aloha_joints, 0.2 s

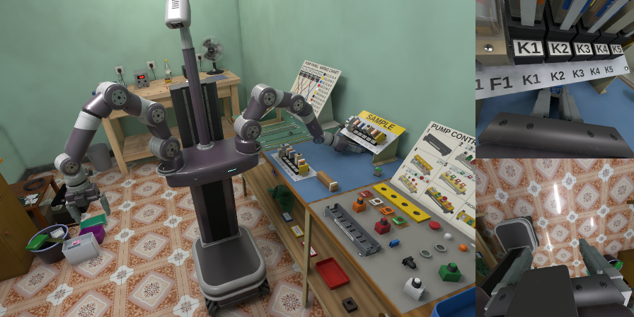R joints 60 7 29 99 0 45 -60, 240 -495 141, 0 0 -100, 0 -100 0, 94. L joints 95 35 65 51 140 45 19, 112 777 27, 39 85 -36, 91 -42 0, 21. Torso joints 644. Base. Camera 1147 -147 776, -84 21 -51, 30 95 -10
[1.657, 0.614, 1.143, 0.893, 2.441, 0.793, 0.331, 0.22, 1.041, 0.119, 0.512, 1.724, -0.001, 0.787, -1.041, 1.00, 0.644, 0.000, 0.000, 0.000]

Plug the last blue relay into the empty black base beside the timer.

[1.682, 0.502, 1.233, 0.964, 2.434, 0.842, 0.306, 0.00, 1.041, 0.116, 0.508, 1.723, -0.001, 0.795, -1.041, 1.00, 0.641, 0.000, 0.000, 0.000]
